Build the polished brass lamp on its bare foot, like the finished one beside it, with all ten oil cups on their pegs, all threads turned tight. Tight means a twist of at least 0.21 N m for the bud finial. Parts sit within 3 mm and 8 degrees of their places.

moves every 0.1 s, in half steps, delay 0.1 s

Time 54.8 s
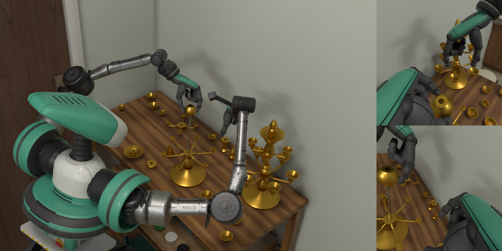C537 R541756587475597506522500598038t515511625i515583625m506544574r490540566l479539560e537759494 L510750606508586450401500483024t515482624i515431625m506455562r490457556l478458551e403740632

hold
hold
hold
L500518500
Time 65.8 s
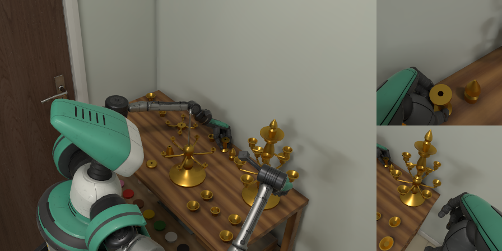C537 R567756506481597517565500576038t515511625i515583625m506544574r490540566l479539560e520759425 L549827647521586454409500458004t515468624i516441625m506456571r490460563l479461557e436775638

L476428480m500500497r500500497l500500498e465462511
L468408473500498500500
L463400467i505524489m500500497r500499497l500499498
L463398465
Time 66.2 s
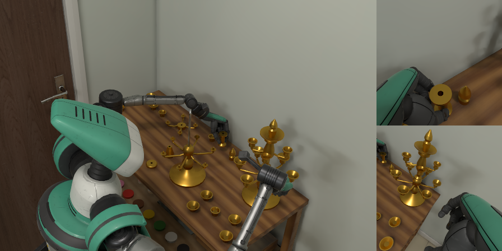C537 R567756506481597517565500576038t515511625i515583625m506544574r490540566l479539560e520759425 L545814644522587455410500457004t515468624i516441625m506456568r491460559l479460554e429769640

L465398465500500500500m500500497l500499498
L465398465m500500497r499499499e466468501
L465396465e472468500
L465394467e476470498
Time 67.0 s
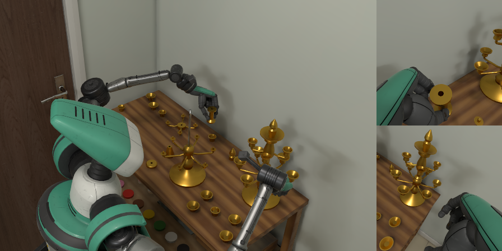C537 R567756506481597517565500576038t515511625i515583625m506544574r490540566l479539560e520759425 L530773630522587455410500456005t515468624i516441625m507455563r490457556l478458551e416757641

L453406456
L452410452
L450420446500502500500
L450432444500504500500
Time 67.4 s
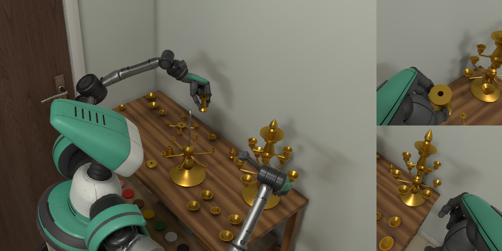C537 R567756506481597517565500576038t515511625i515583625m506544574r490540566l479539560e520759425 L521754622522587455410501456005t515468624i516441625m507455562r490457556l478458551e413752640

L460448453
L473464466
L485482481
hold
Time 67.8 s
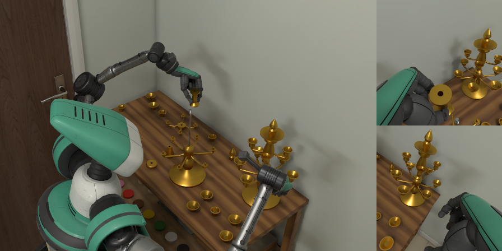C537 R567756506481597517565500576038t515511625i515583625m506544574r490540566l479539560e520759425 L513743612522587455410501457005t515468624i516441625m507455562r490457556l478458551e411750639

hold
hold
L498500498
L496500494
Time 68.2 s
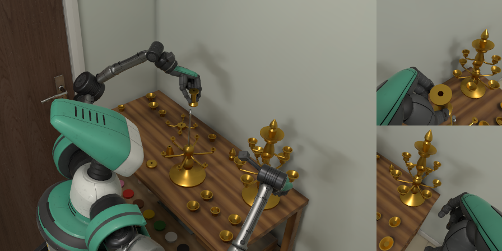C537 R567756506481597517565500576038t515511625i515583625m506544574r490540566l479539560e520759425 L512742612522587455410501457005t515468624i516441625m507455562r490457556l478458551e411750639

L495500492
L495500490
L493500489
L493500489
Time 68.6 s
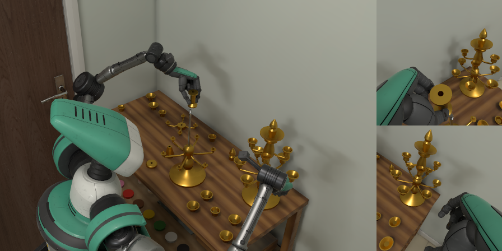C537 R567756506481597517565500576038t515511625i515583625m506544574r490540566l479539560e520759425 L511743610522587455409501457005t515468624i516441625m507455562r490457556l478458551e410750639

L493500489498502502500
L495500488
L495502488500500500500
L495502490
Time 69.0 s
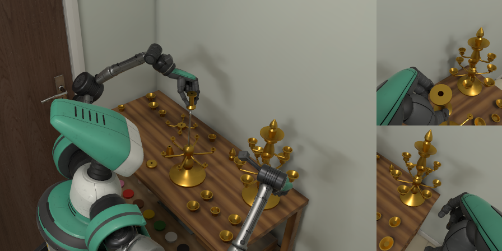C537 R567756506481597517565500576038t515511625i515583625m506544574r490540566l479539560e520759425 L510743608521586454409499458005t515468624i516441625m507455562r490457556l478458551e410750639

L496502494
L498506496
L500510498
L500510500
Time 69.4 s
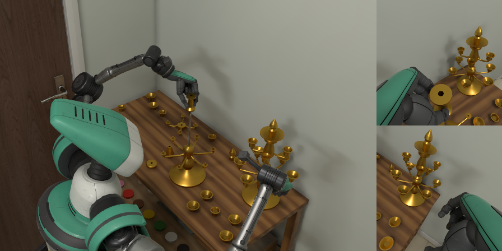C537 R567756506481597517565500576038t515511625i515583625m506544574r490540566l479539560e520759425 L510744606521587455409500458005t515468624i516441625m507455562r490457556l478458551e409751639

L500510500
L498510500
L498510500
L498510500
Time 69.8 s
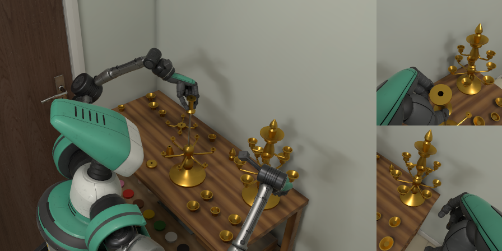C537 R567756506481597517565500576038t515511625i515583625m506544574r490540566l479539560e520759425 L510747606521587455409500458005t515468624i516441625m507455562r490457556l478458551e408752639

L500510500
L500510500
L500510500
hold
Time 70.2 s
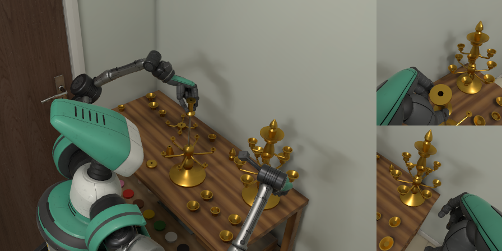C537 R567756506481597517565500576038t515511625i515583625m506544574r490540566l479539560e520759425 L510749606521587455409500458005t515468624i516441625m507455562r490457556l478458551e407753640

hold
hold
L498520500e486502499
L498544500
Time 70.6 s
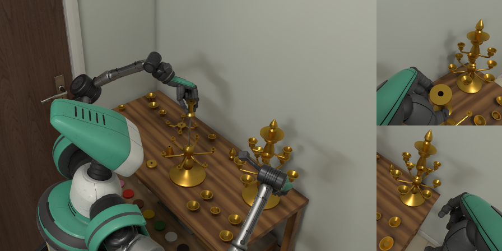C537 R567756506481597517565500576038t515511625i515583625m506544574r490540566l479539560e520759425 L510750606521587455409500458005t515468624i516441625m507455562r490457556l478458551e407753640

L498572502
L500588502
L500600500
L500600500
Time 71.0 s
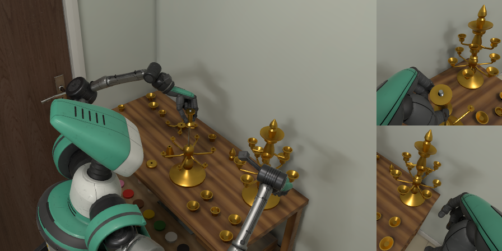C537 R567756506481597517565500576038t515511625i515583625m506544574r490540566l479539560e520759425 L510764606521587455409500458005t515468624i516441625m507455562r490457556l478458551e402758640

L500592502
L500580502
L500558502
L500538500t502481493i503518493
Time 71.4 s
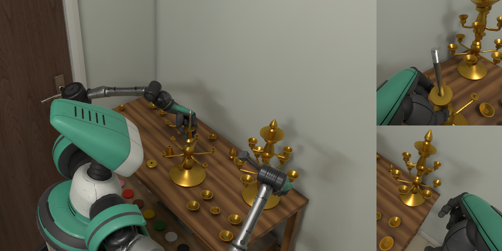C537 R567756506481597517565500576038t515511625i515583625m506544574r490540566l479539560e520759425 L509783606521586454409500458005t516469624i516441625m507455562r490457556l478458551e397763640

L500516500t501493498i501506498
L500504500500498500500t500501500i500499500
Lt500501500i500499500
Lt500501500i500498500
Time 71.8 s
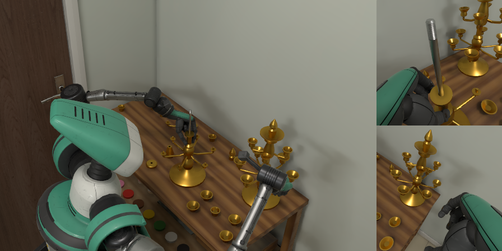C537 R567756506481597517565500576038t515511625i515583625m506544574r490540566l479539560e520759425 L510788606522586454409500458007t516470624i516440625m507455562r490457556l478458551e396765639

L500498500500502500500t500502500i500498500
Lt499505500i499494500m500500502r500501501l500501501
Lt499510500i499489500r500500503l501503503
Lt499511500i499486500m500501507r500501504l501502505
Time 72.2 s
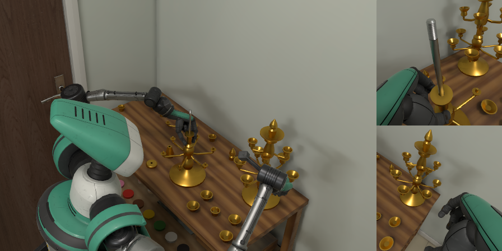C537 R567756506481597517565500576038t515511625i515583625m506544574r490540566l479539560e520759425 L510788606521586454409500458012t516473624i515437625m507455563r490457556l478458551e396765639

Li500490500m500501504r500502507l500501503
Lm500501507l500499504
Lm500500506r500501505l500500503
L498500504r500500502
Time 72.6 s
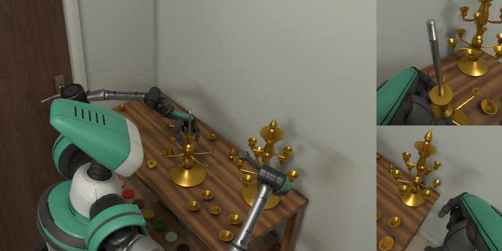C537 R567756506481597517565500576038t515511625i515583625m506544574r490540566l479539560e520759425 L510788606521586454409500458028t515483624i515423625m507456569r490460563l478460556e396765639

L488498519500496500500r500500501l500500501
L479494540500492500500t500502500i500498500r500500501l500500501
L469496566500488500500t500503500i500497500
L465500585500484500500
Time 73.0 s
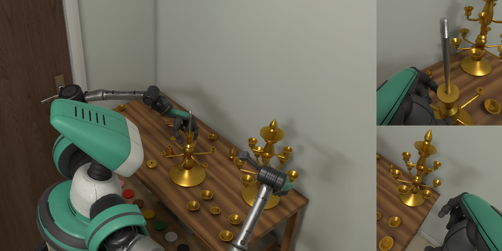C537 R567756506481597517565500576038t515511625i515583625m506544574r490540566l479539560e520759425 L508787610522586455410500456030t515484624i515422625m507456574r490460566l478460558e393765639

L468508600500484500500
L474516604500486500500l501501501
L482526605502486500500
L490534604502488502500
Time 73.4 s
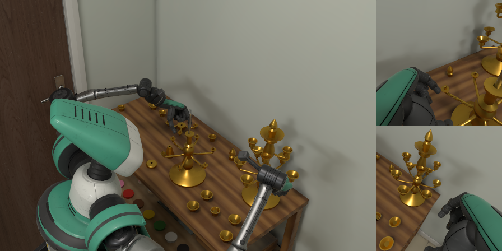C537 R567756506481597517565500576038t515511625i515583625m506544574r490540566l479539560e520759425 L502789630527586457416500446033t515487624i515420625m507456574r490460566l478461559e385768636

L498538602500490500500
L502542600500490500500
L502544600502492500500
L500546600502494500500
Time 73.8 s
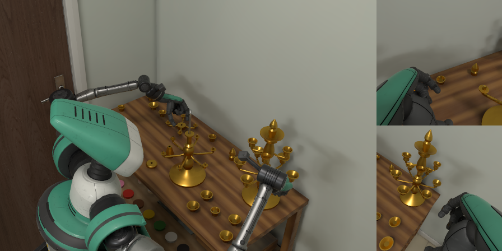C537 R567756506481597517565500576038t515511625i515583625m506544574r490540566l479539560e520759425 L501797651530586459420500440034t515487624i515420625m507456574r490460566l479461560e385768636

L498550598502494500500
L497554594
L497556588
L500554580e539496513
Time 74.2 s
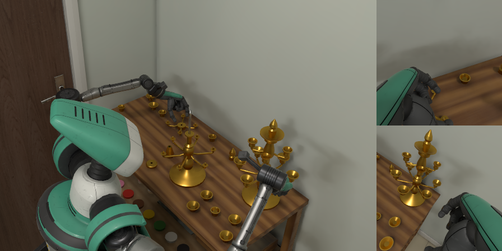C537 R567756506481597517565500576038t515511625i515583625m506544574r490540566l479539560e520759425 L501807671531587461422500437034t515487624i515420625m507456574r490460566l479461560e390769638

L501546562
L500528544
L498520520
hold
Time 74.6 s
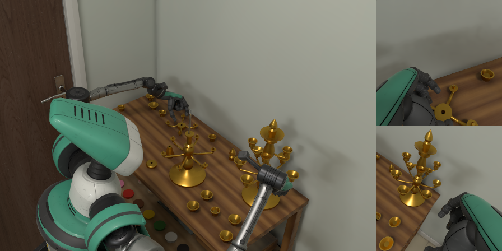C537 R567756506481597517565500576038t515511625i515583625m506544574r490540566l479539560e520759425 L501817685531587461422500437034t515487624i515420625m507456574r490460566l479461560e398769640

L502498500
L500498500
L500502500
L502516496
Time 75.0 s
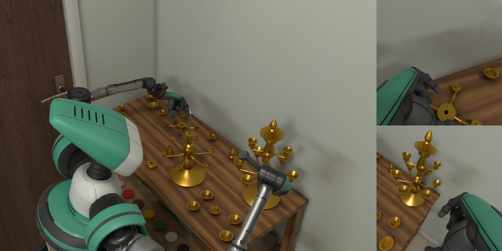C537 R567756506481597517565500576038t515511625i515583625m506544574r490540566l479539560e520759425 L501817686531587461422500437034t515487624i515420625m507456574r490460566l479461560e399769640

L504534494
L504546494
L502548498t500497500i500503500
L500540498t500495500i500505500
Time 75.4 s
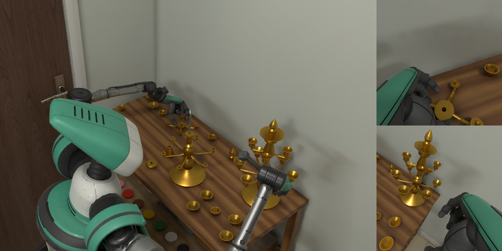C537 R567756506481597517565500576038t515511625i515583625m506544574r490540566l479539560e520759425 L502823685531587461422500437034t515487624i515420625m507456574r490460566l479461560e400770640

L500526500t500495500i500505500
L500512500t500496500i500505500
Lt500496500i500505500
Li500505500
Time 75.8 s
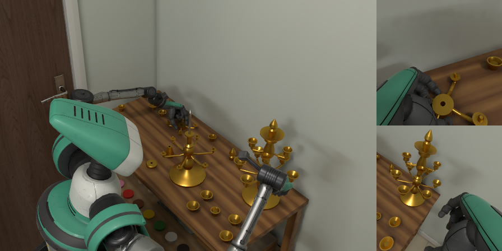C537 R567756506481597517565500576038t515511625i515583625m506544574r490540566l479539560e520759425 L501829685531587461422500437027t516483625i515426625m507456574r490460566l479461560e401771640

Lt499495500i500501500
Lt499495500
Lt499494500
Lt499494500
Lt499498499i500502499
Lt500487497i502513497m500500499r500500498l500500499
L500502500t501475493i503524493m500500497r500500497l500500497
L500500498t501467489i504530489r500500497l501500497
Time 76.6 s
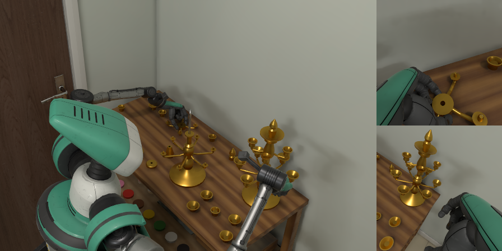C537 R567756506481597517565500576038t515511625i515583625m506544574r490540566l479539560e520759425 L501829685531587461422500437021t517479624i515429625m507456573r490460565l479461559e401771640

L500498498i504529490m500500497r500500497l501499497
Lm500500497r500500497
Lt502472492i505526492m500500497r500500497l500500498
Lt500481495i503518495m500500497r500500497l500500498
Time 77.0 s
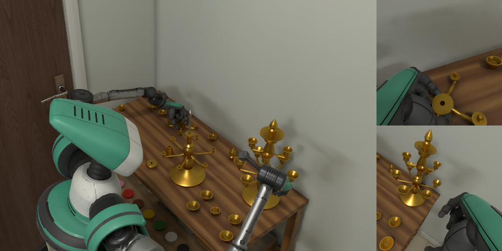C537 R567756506481597517565500576038t515511625i515583625m506544574r490540566l479539560e520759425 L501829685531587461422500437020t516478624i515429625m507456569r490460561l479460555e400771640

Lt500486497i502514497m500500497l500500498
Lt500483496i501517496m500500497r500499497l500499498
Lt500486497i501514497m500500497l500499498
Lm500500497
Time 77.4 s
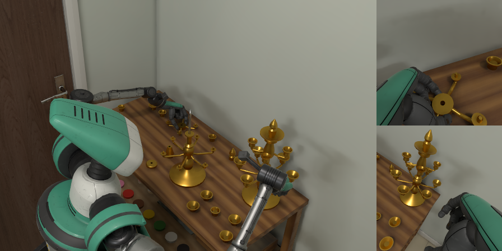C537 R567756506481597517565500576038t515511625i515583625m506544574r490540566l479539560e520759425 L502829685531587461422500437020t516478624i515429625m507456565r490459558l479460553e400771640

Lt501486497i502514497m500499498r499499499l500499499
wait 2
Lr500499499
L500496498
L505482490500504500500
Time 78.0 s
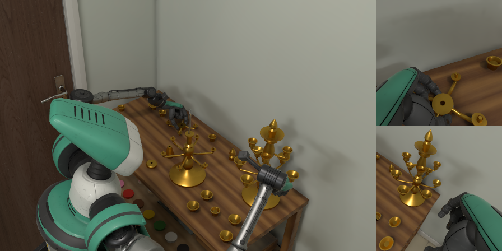C537 R567756506481597517565500576038t515511625i515583625m506544574r490540566l479539560e520759425 L501829685531587461422500437021t516478624i515429625m507455563r490458556l478459551e400771640

L508462477500508500500
L513434461500514500500t502483496i502518496r500499499
L514416447500518500500t503480495i503521494
L517406439500520498500t503476494i504524493
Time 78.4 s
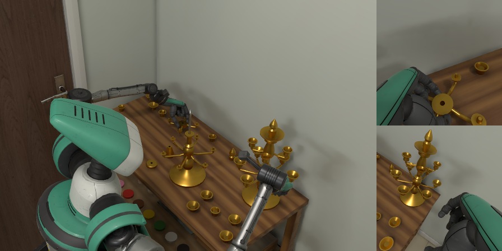C537 R567756506481597517565500576038t515511625i515583625m506544574r490540566l479539560e520759425 L503820679528587459418500443021t515478624i515429625m507455563r490457556l478459551e399770640

L515406435500520500500t503473492i504526491
L515408435498520500500t503470491i504529490
L517408435498520500500t504469490i504530489e508480503
L517408437500522500500e516476505
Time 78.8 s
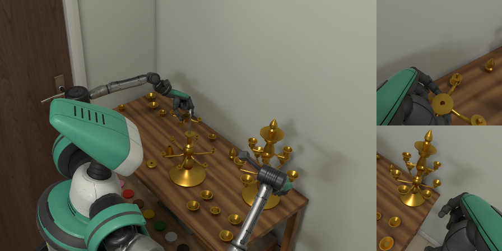C537 R567756506481597517565500576038t515511625i515583625m506544574r490540566l479539560e520759425 L506802666523587456411500455020t515478624i516429625m507455563r490457556l478459551e398767640

L519406437500522500500e522476504
L519408437498522500500e528478504
L519406437498522500500
L515408437500520500500t506470490
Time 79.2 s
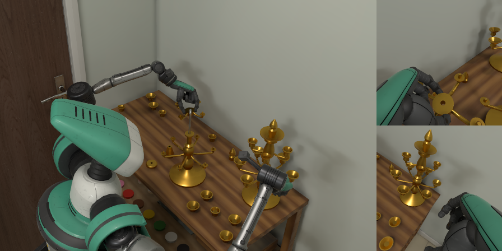C537 R567756506481597517565500576038t515511625i515583625m506544574r490540566l479539560e520759425 L510783653516587453405500469020t514477624i518429625m507455563r490457556l478459551e402763640

L511410433500520500500
L506414426500520500500
L502416424500522500500
L496420421498522500500t506470490
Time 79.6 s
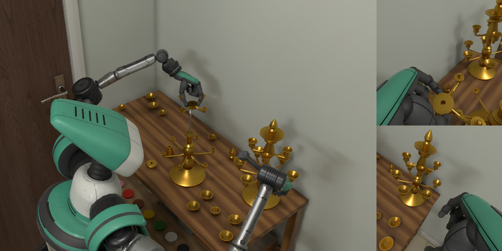C537 R567756506481597517565500576038t515511625i515583625m506544574r490540566l479539560e520759425 L512765639509587451402500483020t515477624i518429626m507455563r490457556l478459551e408758641

L492424419498520500500e520472496
L486430419500520500500e513470493
L484436420500518500500e511472493
L485454437500514500500
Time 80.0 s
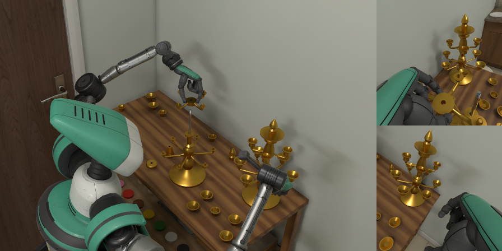C537 R567756506481597517565500576038t515511625i515583625m506544574r490540566l479539560e520759425 L510750622501587451400500497020t517477624i518429625m507455563r490457556l478459551e412752640

L489466457498510500500t506470490
L494484479
hold
hold
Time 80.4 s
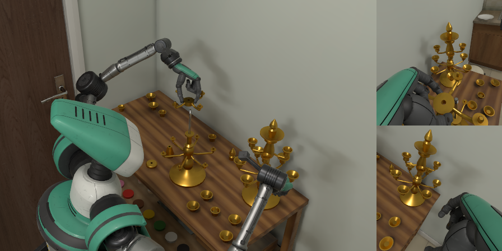C537 R567756506481597517565500576038t515511625i515583625m506544574r490540566l479539560e520759425 L508745614498587450400500503020t519477624i518429625m507455563r490457556l478459551e413749639

hold
hold
L500498494
L501498490502498500500
L501498488
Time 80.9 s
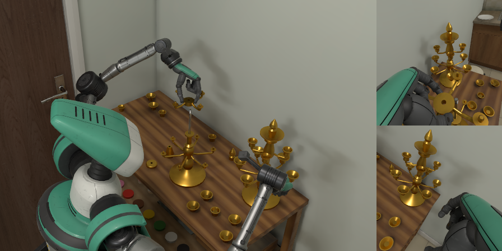C537 R567756506481597517565500576038t515511625i515583625m506544574r490540566l479539560e520759425 L508745614498586450400500503020t519477624i518429625m507455563r490457556l478459551e414749639

L501498488502498498500
L501498486500498498500
L501498488500496498500
L501498488
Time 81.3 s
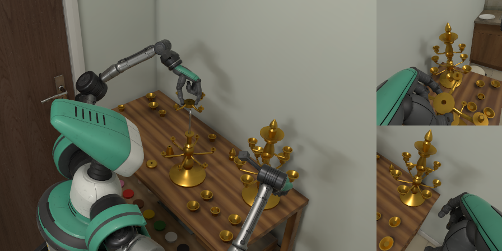C537 R567756506481597517565500576038t515511625i515583625m506544574r490540566l479539560e520759425 L509745612500587451400500501020t519477624i518429625m507455563r490457556l478459551e413749639

L501498488500496500500
L501498488
L501498488502498500500
L501498488502498498500
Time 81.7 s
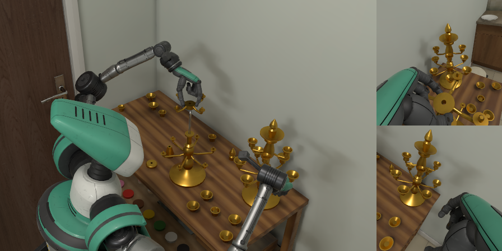C537 R567756506481597517565500576038t515511625i515583625m506544574r490540566l479539560e520759425 L509745609501587451400501499020t519477624i518429625m507455563r490457556l478459551e413749639

L501500488502496498500
L501504492500498500500
L502508496
L502510500
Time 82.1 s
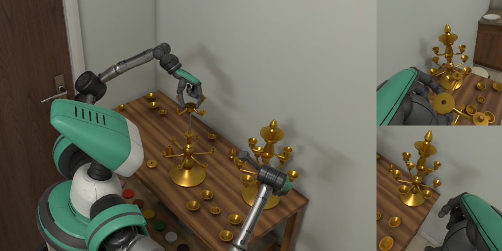C537 R567756506481597517565500576038t515511625i515583625m506544574r490540566l479539560e520759425 L509746607502588452400501497020t519477624i518429625m507455563r490457556l478459551e413749639

L500510502
L498510502
L498510500
L498510498
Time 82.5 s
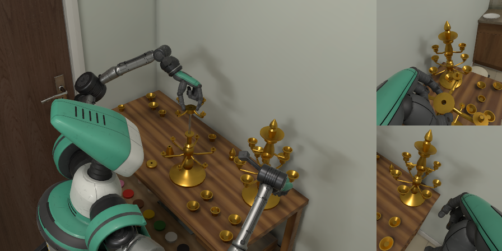C537 R567756506481597517565500576038t515511625i515583625m506544574r490540566l479539560e520759425 L510749607502588452400501498020t519477624i518429625m507455563r490457556l478459551e412750639

L500508500
L500508500
L498510500
hold
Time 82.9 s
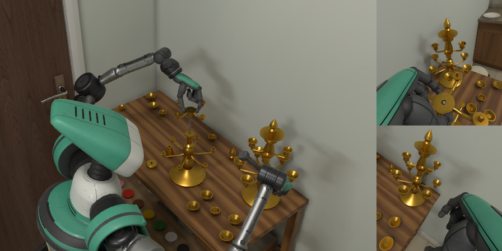C537 R567756506481597517565500576038t515511625i515583625m506544574r490540566l479539560e520759425 L510751607502588452400501498020t519477624i518429625m507455563r490457556l478459551e411751639

L498502500
hold
hold
L500500500
L500514500
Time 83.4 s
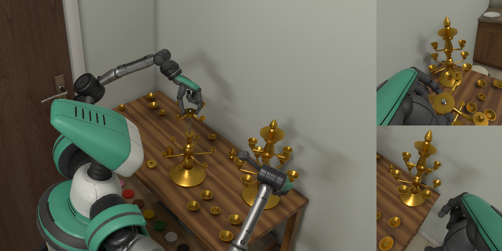C537 R567756506481597517565500576038t515511625i515583625m506544574r490540566l479539560e520759425 L510752607502588452400501498020t519477624i518429625m507455563r490457556l478459551e411752640

L500534500
L500560500e476516502
L498574500
L498574500
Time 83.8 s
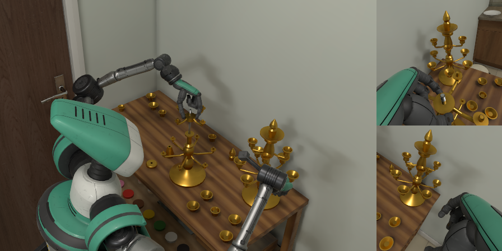C537 R567756506481597517565500576038t515511625i515583625m506544574r490540566l479539560e520759425 L510760607502588452400501498020t519478624i518429625m507455563r490457556l478459551e408754640

L500566500
L500546500
L500530500t503477493i501525492
L498512500500498500500t501492498i499508498
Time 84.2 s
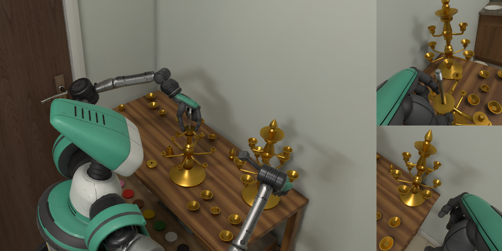C537 R567756506481597517565500576038t515511625i515583625m506544574r490540566l479539560e520759425 L510773607502587452400501498020t519478624i518429625m507455563r490457556l478459551e405759640

L498502500t500501500i500499500
Li501499500
L500498500t500501500i501498500
Lt500501500i501498500
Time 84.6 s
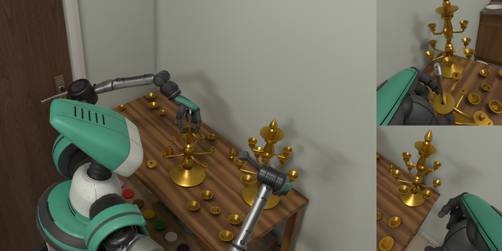C537 R567756506481597517565500576038t515511625i515583625m506544574r490540566l479539560e520759425 L509775607502587452400501497023t520480625i518427626m507455563r490457556l478459551e404759640

Lt499506500i500494500m500501502r500501501l500501501
Lt497508500i498493500m500501505r500501502l501502503
L500500500t496506500i497496500m500502507r500502506l501502505
L500496502t497502500m500501507r500501504l500500504
